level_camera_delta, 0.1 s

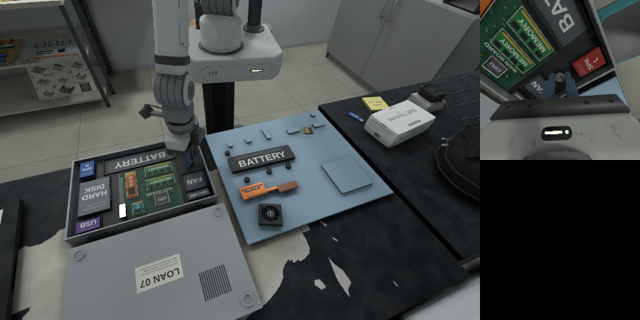R -127 506 431, 0 100 0, 17 0 99, 19. Base. Camera 536, 3 76 65, 100 -3 0

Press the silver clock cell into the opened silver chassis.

R500503501500500500515 B500500500
